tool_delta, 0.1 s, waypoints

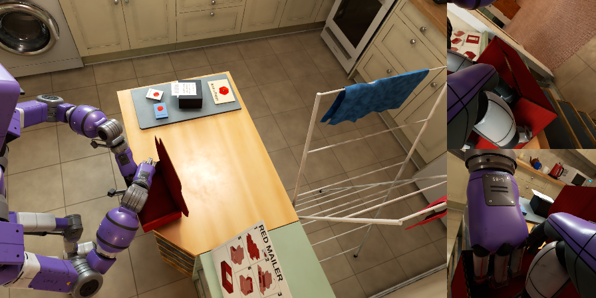R -194 1113 515, -9 95 29, 22 -26 94, 74, tips 15 3 124, 21 91 125, 6 93 122, -12 91 122. L -237 1150 529, 24 97 5, -39 5 92, 5, tips 14 -34 124, 21 -54 125, 4 -55 125, -13 -54 122. Base. Camera 1986, 10 86 51, 99 -11 0

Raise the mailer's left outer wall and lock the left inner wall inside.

R498493516507501501498t500500500i500499500m497495505r500500500 L498500501500500500495t500493498i499505498m500502499r501501500 B500500500
